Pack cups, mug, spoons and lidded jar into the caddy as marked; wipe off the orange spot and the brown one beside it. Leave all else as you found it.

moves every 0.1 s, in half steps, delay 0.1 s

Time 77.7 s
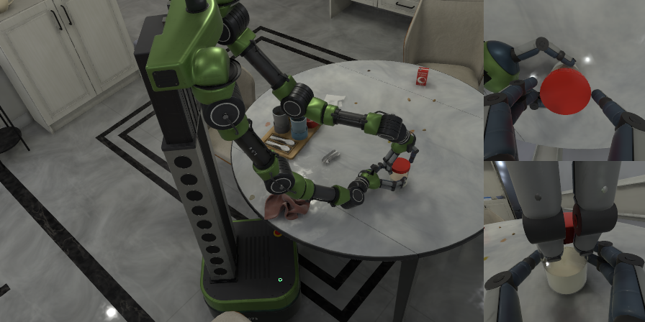C545 R603845548597512522522500402062t500460645i512539646m488539646e488783506 L605832548499600499589502545083t500551645i512451647m488451647e514765581

L499496503504438498500t500487501i500512500m500512500
L496496502502468499500t500488500
Lt500493500i500505500m500505500
Lt500484498i500511499m500511499
Lt500473494i500520497m500519497
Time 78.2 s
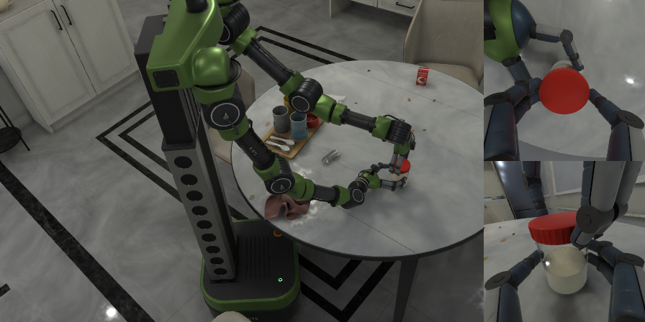C545 R604845548597512522522500402062t500460645i512539646m488539646e488783506 L605832548500600500562500579067t500543646i512458647m488459647e520757576

L498498501t500472493i500522496m500521496
Lt500472493i500524496m500523496
Lt500475494i500522496m500522496
Lt500477495i500521497m500520497
Lt500478496i500519497m500519497
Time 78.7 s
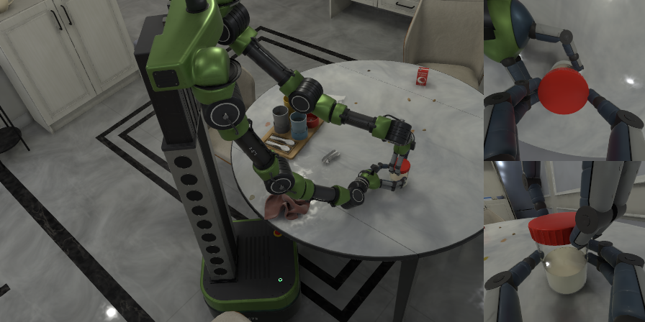C545 R603845548597512522522501402062t500460645i512539646m488539646e488783506 L605832548500600500562500579064t500540645i512459647m488459647e521757576

Lt500479496m500518497
Li500518497
Lt500480496m500517497
Lm500517498
L496496502i500517498
Lm500516498
hold
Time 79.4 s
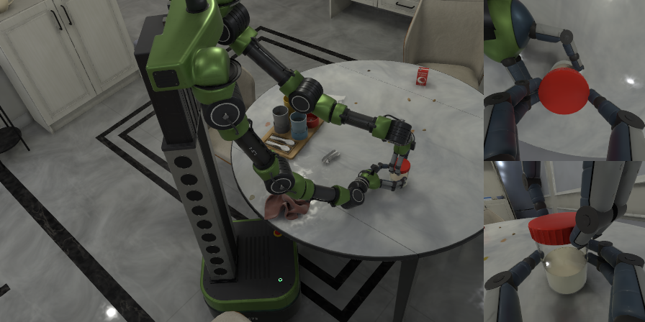C545 R603845548597512522522501402062t500460645i512539646m488539646e488783506 L605832548500600500562500579064t500541645i512459647m488460646e521757576

hold
L498496501500514500500
L498498501500530500500
L498498501500544500500
L496498502500548500500
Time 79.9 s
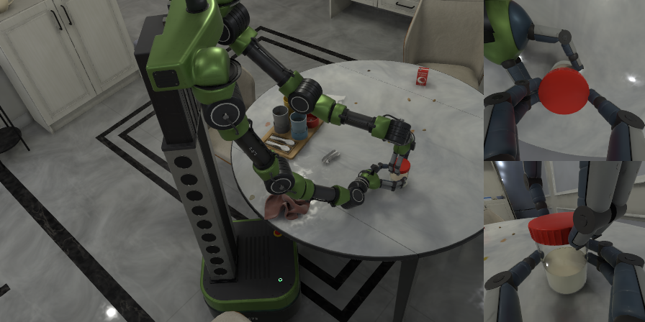C545 R604845548597512522522500402062t500460645i512539646m488539646e488783506 L605832548500600500567500575064t500541645i512459647m488460646e520759577

L496500502500550500500
L496500502500550500500
L498500501499550498500
L497500499499550498500
L497500499499550498500
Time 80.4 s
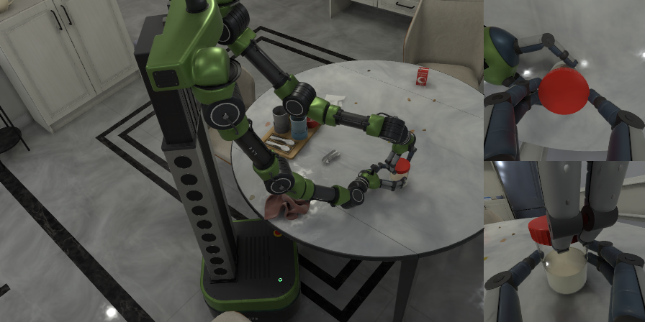C545 R603845548597512522522500402062t500460645i512539646m488539646e488783506 L605832548500600500588500548064t500541645i512459647m488460646e515765581

L497500499500550500500
L496500502500550500500
L498500501500548500500
L498500501499536498500
Rt500522496
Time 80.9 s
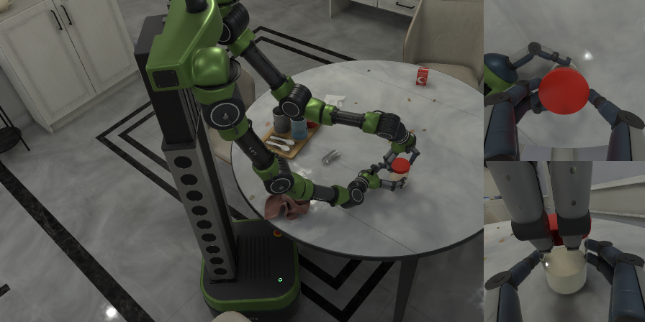C545 R603845547597512520520500402062t500459645i512538646m488538646e488783506 L605832548500600500599500517064t500541645i512459647m488460646e511769584

R498498501500500500500 L498498501500492500500
hold
hold
hold
hold
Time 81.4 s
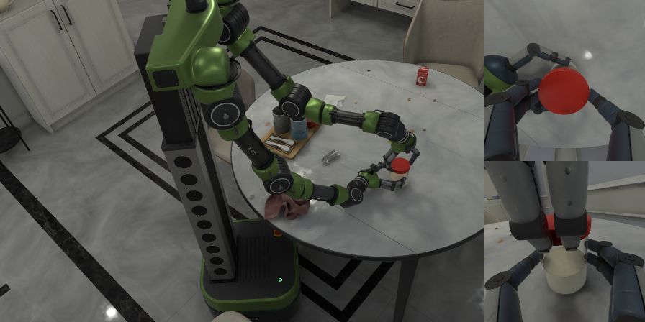C545 R603845548597512519519501402062t500459645i512538646m488538646e487783507 L605832548499600500599501516064t500541645i512459647m488460646e511769584

R497498499t500513499i500491499m500491499
R495496498t500501500i500499500m500499500
R492496498t500499500i500501500m500501500
R487496498t500498500i500503500m500503500
R475492496t500497500i500504500m500504500
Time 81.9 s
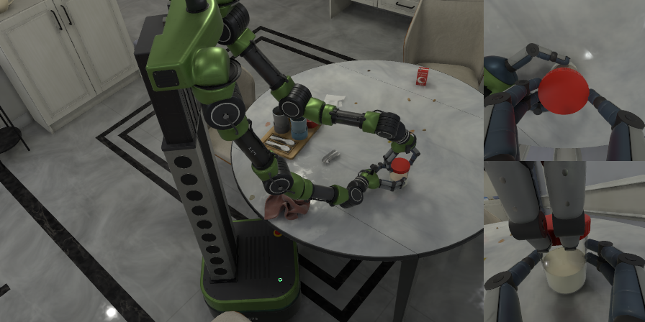C545 R603845547597512520520501402065t500457646i512539646m488539646e487783506 L605832548499600500599501516064t500541645i512459647m488459646e511769584

R457488492t500494500i500508500m500508500
R436482487t500486499i500515500m500515500
R422478483t500489500 L498494501
R419474476500502500500i500508500m500508500 L498478501
R424468464498506501500 L496458502499496498500
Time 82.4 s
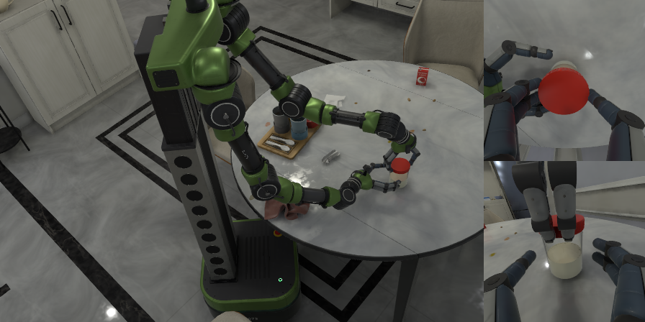C545 R594843545597513520520501402091t500445645i512553646m488553646e474787504 L605832548499600500599501516064t500541645i512459647m488459646e511769584

R440454440499510503500 L487450514499484498500
R456440415498514505500 L476454531500472500500
R472428395499516507500 L456466558500460500500
R482424384499516507500 L440474583500454500500
R489420380500516504500 L426480602500454500500
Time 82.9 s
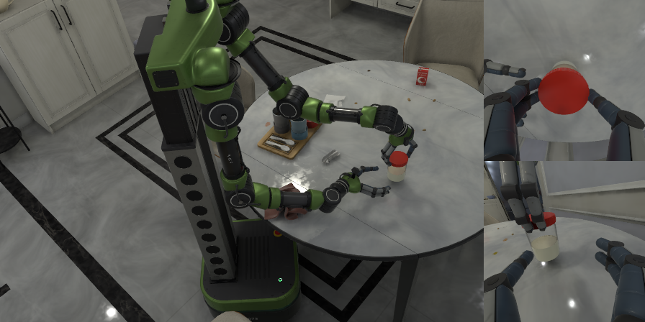C545 R583834532598516514514500401095t500443646i512555646m488555646e453788500 L602825552500600500596500528064t500541645i512459647m488459647e508771586

R492420381500516504500 L419482610500454500500
R495418382498518505500 L415482615500454500500
R497418381498518505500 L415482615503456501500
R497420381498518505500 L415480615503456501500
R497420381499518507500 L415480615503458501500
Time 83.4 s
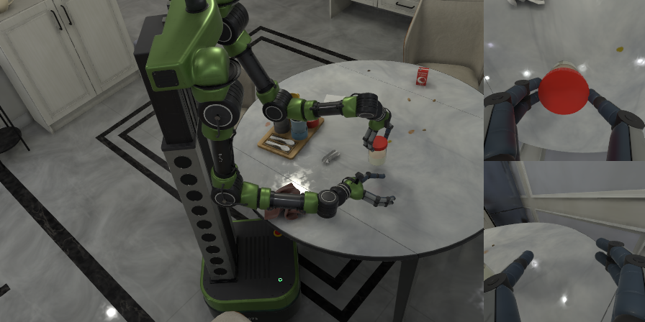C545 R581818508598521503503500400095t500443646i512555646m488555646e444788502 L587821574501600499582500557064t500541645i512459647m488459647e493781597

R498422383499516507500 L415482615501458502500
R499424389499516507500 L416482617501460502500
R498436408500514504500 L415482615501460502500
R497452428 L415482615500460500500
R498470458 L413482616501460502500
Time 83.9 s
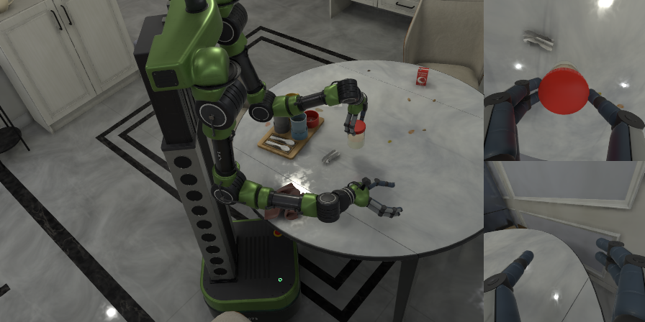C545 R581803485596525493492500400095t500443646i512555646m488555646e447788504 L570818597501600500562500578064t500541645i512459647m488459647e479786605

R497484479500504500500 L413484616503460501500
L415484615503458501500
L415484615503458501500
L415484615501456502500
L413486616501456502500
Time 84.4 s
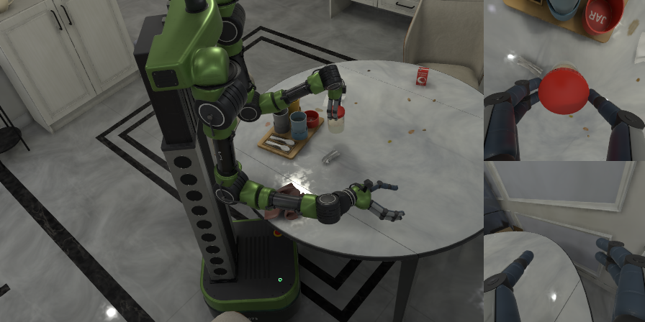C545 R581799479596526490489500401095t500443646i512555646m488555646e448788504 L553814620501600500537500593064t500541645i512459647m488459647e465788610

L411490612501454502500
L411492608503454501500
L419498594501454502500
L430506577501456502500
L452512554501462502500
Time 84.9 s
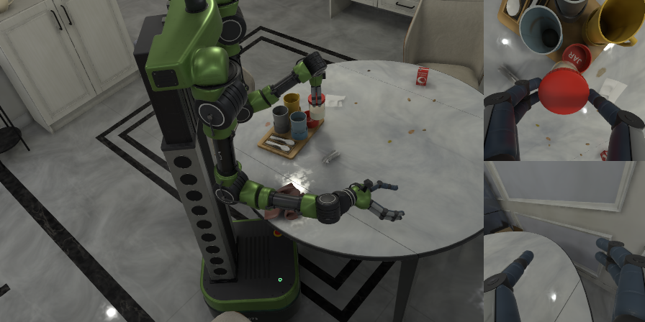C545 R581799479596526490489500401095t500443646i512555646m488555646e448788504 L536813642501600500506500600064t500541645i512459647m488459647e455788610

L472516531501472502500
hold
L494506506502492499500
hold
hold
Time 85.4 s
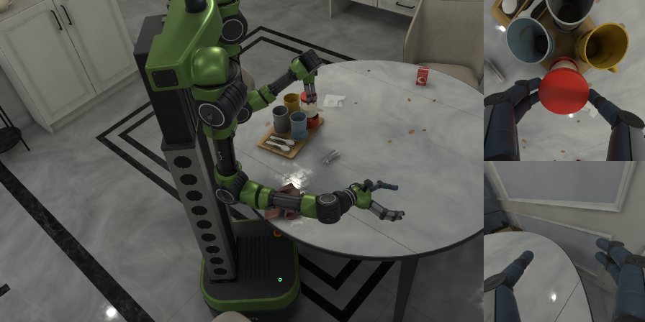C545 R581799479596526490489500401095t500443646i512555646m488555646e448788504 L530815649500600500488500599064t500541645i512459647m488459647e454788609

L497498499500500500500
hold
L499506498
L502520499
L501536497
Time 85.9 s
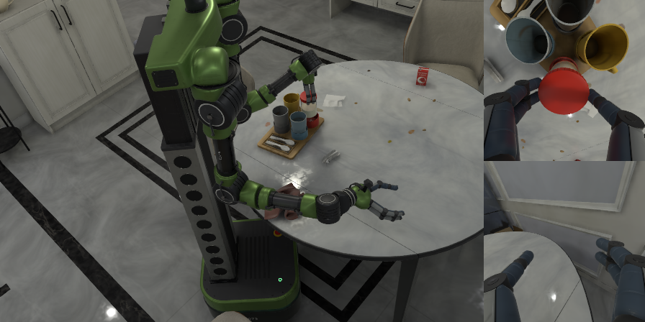C545 R581799479596526490489500401095t500443646i512555646m488555646e448788504 L530815649500600500487500599064t500541645i512459647m488459647e453788609

L499548498
L497550499
L497544499
L498536501t500481497i500517497
L498526501
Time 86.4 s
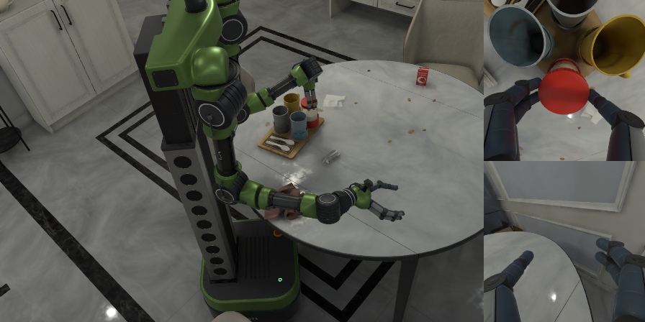C545 R581799479596526490489500401095t500443646i512555646m488555646e448788504 L530824649500600500487500599064t500541645i512459647m488459647e451788608

L498518501t500490499i500509499m500509499
Lt500499500i500500501m500500501
Lt500501500i500498500m500498500
Lt500502500i500497500m500497500
Lt500503500i500497500m500497500
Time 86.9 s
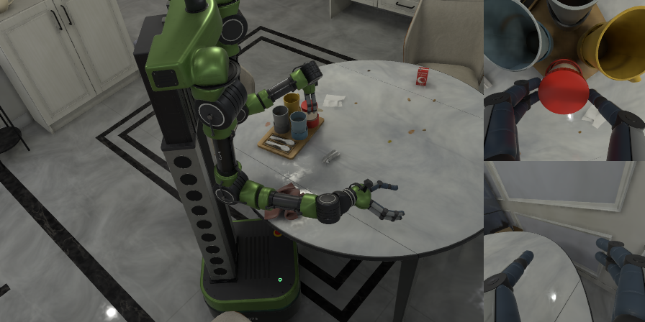C545 R581799479596526490489500401095t500443646i512555646m488555646e448788504 L530828649500600500487500599068t500542645i512457647m488458647e450788608

Lt500508500i500493500m500493500
Lt500509500i500494500
hold
Lt500502500
hold
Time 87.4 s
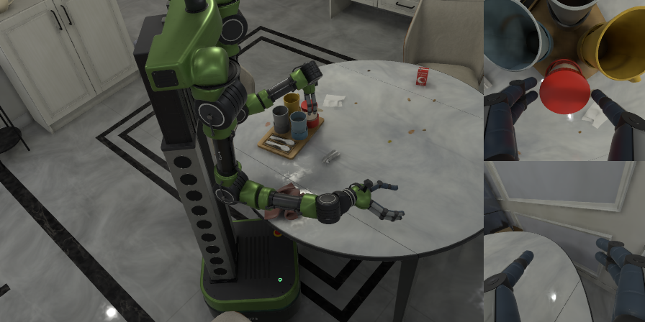C545 R581799479596526490489500401095t500443646i512555646m488555646e448788504 L530828649500600500487500599084t500551645i512451647m488451647e450788608

hold
hold
hold
hold
L499500498
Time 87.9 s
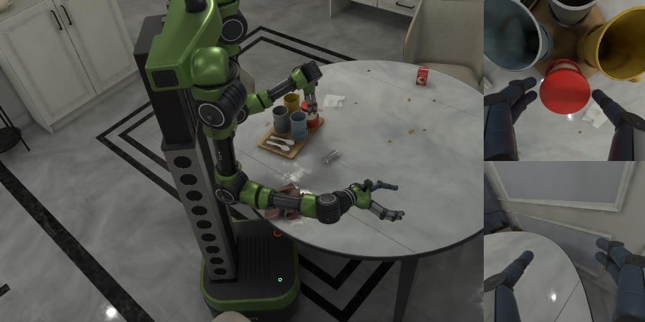C545 R581799479596526490489500401095t500443646i512555646m488555646e448788504 L530828649500600500487500599084t500552645i512450647m488450647e450788608

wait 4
R498490501e502492499 L500492500e503492501
R498476501e502478499 L498478501e503478501
R498458501e502462499 L498458501e503462501
R497442499e502452499 L497442499e503452501
R497436499e502448499 L497434499e503448501
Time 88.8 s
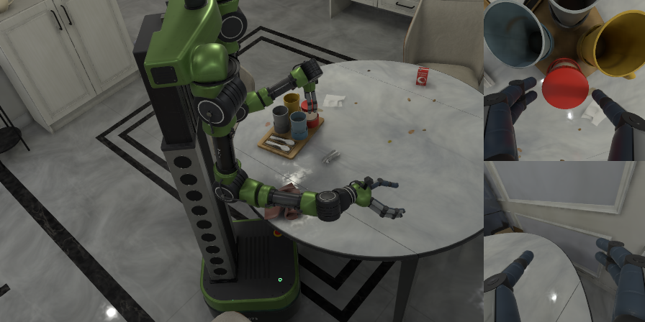C545 R581795479596526490489500401095t500443646i512555646m488555646e448785504 L530824649500600500487500599084t500552645i512450647m488450647e451785608

R497438499e502446499 L497438499e503446501
R498442501e502446499 L498442501e503446501
R498446501e502446499 L498446501e503446501
R498446501e500446500 L498446501e503446501
R497446499e500446500 L497446499e500446500
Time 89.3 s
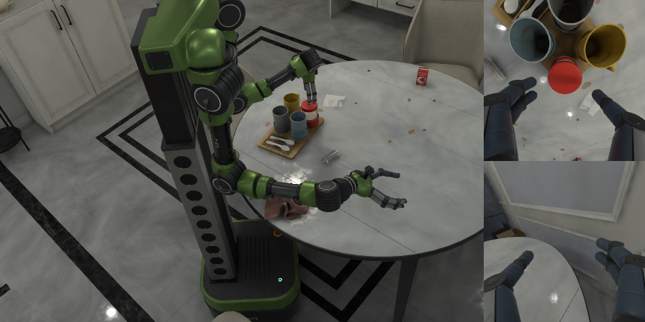C545 R581783479596526490489500401095t500443646i512555646m488555646e448775504 L530812649500600500487500599084t500552645i512450647m488450647e451775608

R497446499e500446500 L497446499e500446500
R497446499e500446500 L497448499e500446500
R498454501e500446500 L498454501e500446500
R498468501e500456500 L498468501e500456500
hold
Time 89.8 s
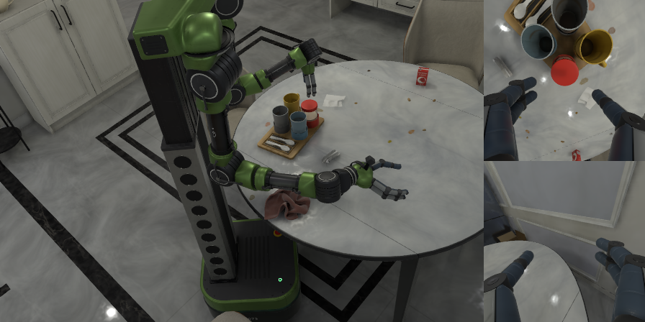C545 R581772479596526490489500401095t500443646i512555646m488555646e448764504 L530802649500600500487500599084t500552645i512450647m488450647e451764608

hold
L497498499
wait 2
L485508481496488497500t500498501
R497498499 L469522460491472496500t500494501i500503500m500503500
L449538432485454494500t500498500i500502500m500502500
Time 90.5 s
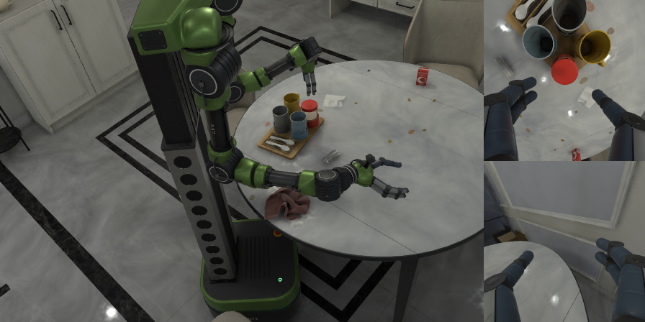C545 R581771479596526490489500401095t500443646i512555646m488555646e448760504 L530801649500600500486500599084t500551645i512450647m488450647e450760608

L434548413482442492500t500496500i500503500m500503500
L426556402480432488500t500501500i500500499m500500499
L424560394481428485500
L424564391482426485500i500499500m500499500
L430566388484426484500
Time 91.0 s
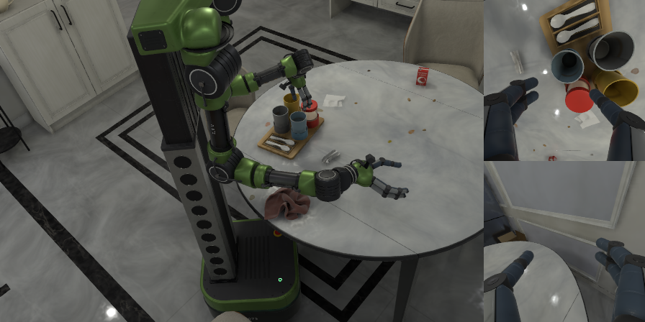C545 R581771479596526490489500401095t500443646i512555646m488555646e448760504 L518811632509599491450513586079t500548646i512452646m488453646e437758607

L435566385487426484500
L440562382488424486500
L449554382492424490500
L455548381494424494500
L464540376496424500500
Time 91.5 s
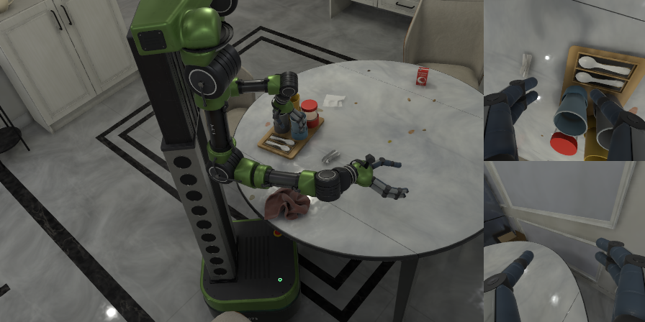C545 R581771479596526490489500401095t500443646i512555646m488555646e448760504 L506824608525596493416526548080t500549646i512452647m488452647e422753616

L467534370495422503500
L473528362495420507500
L474522357494418510500
L477516353492414514500
L479512349491412516500
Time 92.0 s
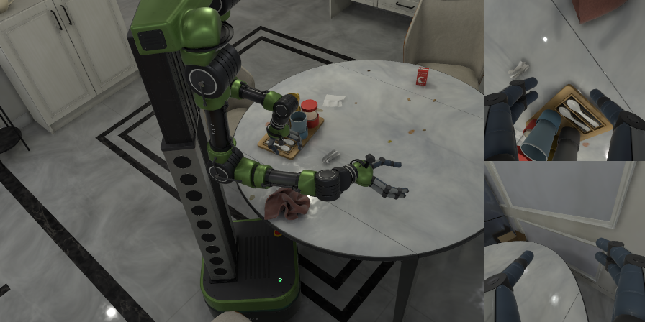C545 R581771479596526490489500401095t500443646i512555646m488555646e448760504 L500831583525597506403525497080t500549646i512452647m488452647e434755629

L480510351486412517500
L482506355485412518500
L483502361483412514500
L485500369482410512500
L487500384481412511500
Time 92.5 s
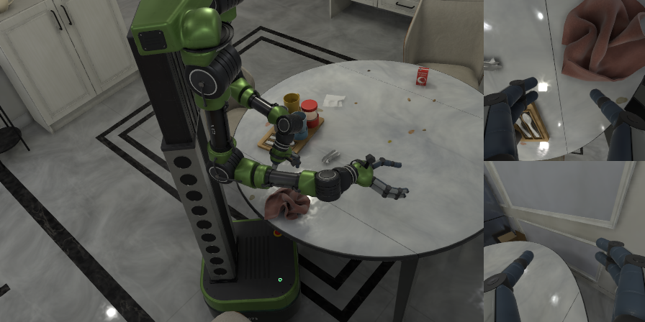C545 R581771479596526490489500401095t500443646i512555646m488555646e448760504 L496833554509599511422514440080t500549646i512452647m488452647e449759623

L490504403480416509500
L493508433482430505500
L497512461485446501500
L499508482490468499500
L501504493493484499500
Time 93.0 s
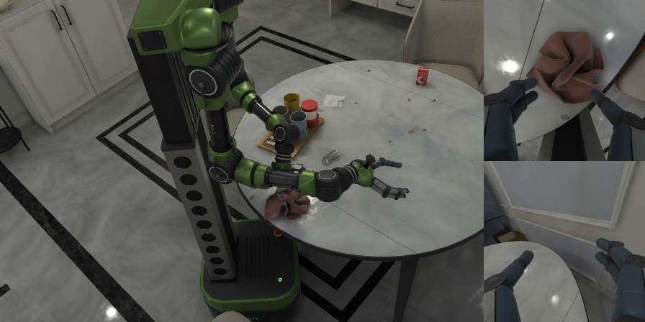C545 R581772479596526490489500401095t500443646i512555646m488555646e448760504 L494835536500600503464503407080t500549646i512452647m488452647e453760621

hold
hold
L498500501
hold
hold
L498520501
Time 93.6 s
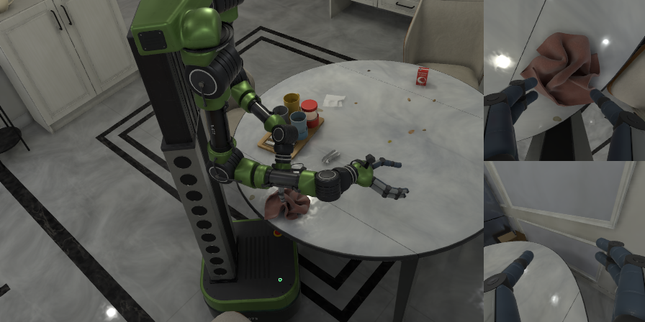C545 R581771479596526490489500401095t500443646i512555646m488555646e448760504 L494835535500600500471500404080t500549646i512452647m488452647e452760622

L498540501
L498560501
L500566500
L500564500
L498558501t500497500i500504500m500504500
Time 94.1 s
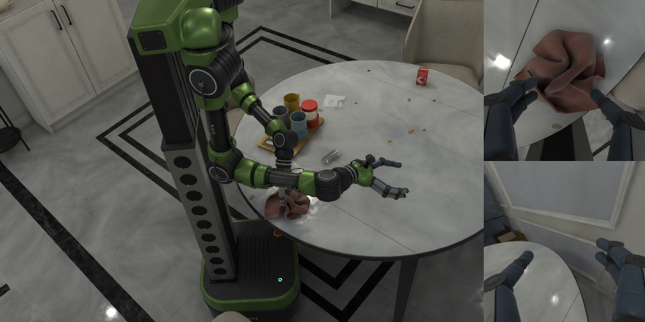C545 R581771479596526490489500401095t500443646i512555646m488555646e448760504 L494843535500600500470500404080t500549646i512452647m488452647e454760620

L498544501t500496500i500505500m500505500
L498532501i500505500m500505500
L498520501t500496500i500505500m500505500
Lt500496500i500505500m500505500
Lt500496500i500505500m500505500
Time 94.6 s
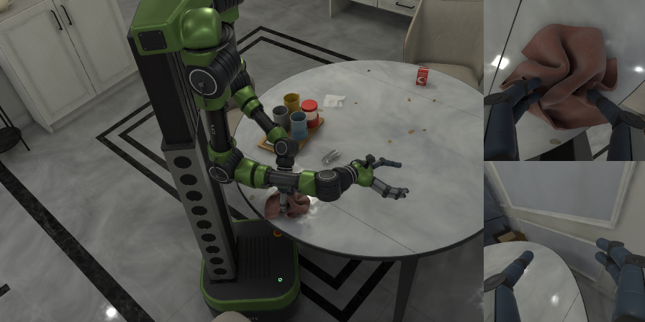C545 R581771479596526490489500401095t500443646i512555646m488555646e448760504 L494852535500600500470500404071t500545646i512457647m488457647e455760617

Lt500496500i500505500m500505500
Lt500495500i500505500m500505500
Lt500495500i500505500m500505500
Lt500495500i500505500m500505500
Lt500495500i500505500m500505500
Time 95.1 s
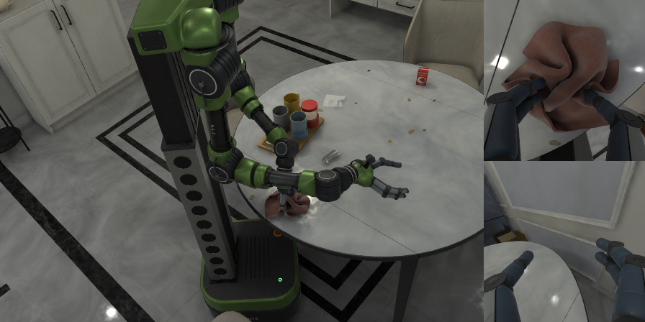C545 R581771479596526490489500401095t500443646i512555646m488555646e448760504 L494853535500600500470500404058t500539646i512464647m488464647e456761617

Lt500495500i500505500m500505500
Lt500495500i500505500m500505500
Lt500494500i500505500m500505500
Lt500494500i500505500m500505500
Lt500494500i500505500m500505500
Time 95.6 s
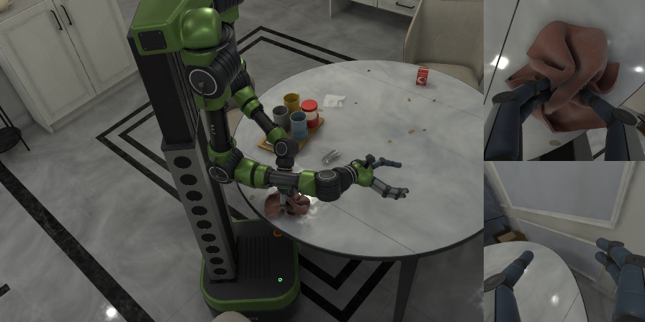C545 R581771479596526490489500401095t500443646i512555646m488555646e448760504 L494853535500600500470500404044t500532646i512471647m488471647e455761617

Lt500494500i500505500m500505500
Lt500494500i500506500m500505500
Lt500494500i500506500m500505500
Lt500494500i500506500m500505500
Lt500493500i500506500m500505500
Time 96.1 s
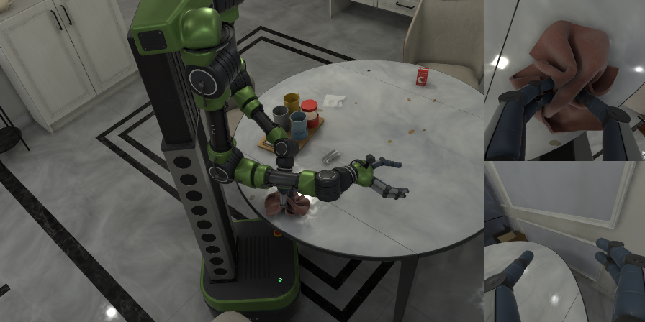C545 R581771479596526490489500401095t500443646i512555646m488555646e448760504 L494853535500600500470500404028t500523646i512477647m488478647e455761617

Lt500493499i500507499m500505500
Lt500493499i500507499m500505500
Lt500493499i500507499m500506500
Lt500498499i500507499m500506499
Li500507499m500507499
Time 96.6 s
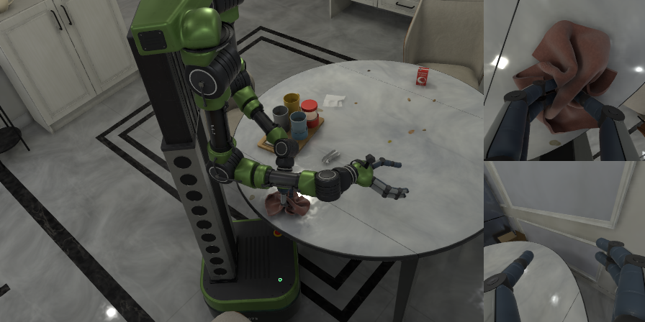C545 R581771479596526490489500401095t500443646i512555646m488555646e448760504 L494853535500600500470500404017t500517646i512482648m488484647e455761617

Li500502499m500507499
hold
Lt500498499m500506499
Lm500507499
L498492501
L498470501t500498499m500507499
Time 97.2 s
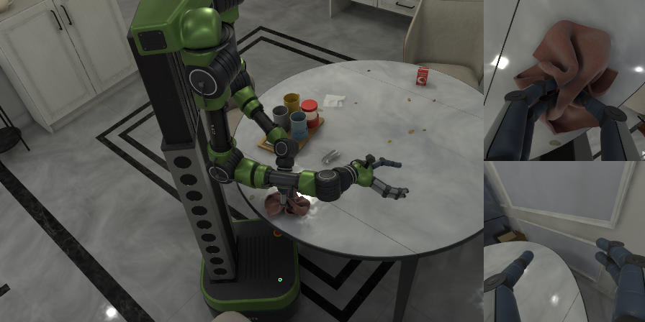C545 R581771479596526490489500401095t500443646i512555646m488555646e448760504 L494853535500600500470500404017t500520646i512483647m488489648e455761617

L498446501500498500500m500508499
L498426501500496500500t500498499
L505416509500492500500
L523412529501480502500t500490496i500508497m500509495
L541416555502470504500t500479491i500515494m500516491
